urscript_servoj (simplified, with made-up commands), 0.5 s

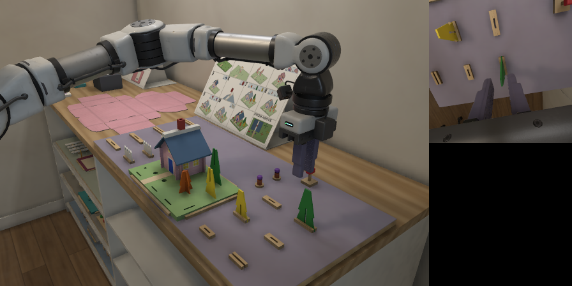R joints -15 101 91 82 79 90 19, 759 -263 147, 0 0 -100, 100 5 0, 22. Torso joints 634. Base. Camera 270 -667 481, 51 75 -42, 82 -57 -1
servoj([-0.2569, 1.7609, 1.5925, 1.4390, 1.3760, 1.5792, 0.3373])
rq_move(204)
set_torso([0.634])
set_base([0.000, 0.000, 0.0000])

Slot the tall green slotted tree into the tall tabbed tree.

servoj([-0.2482, 1.7347, 1.6131, 1.4385, 1.4045, 1.5487, 0.3691])
set_base([0.000, 0.000, 0.0003])
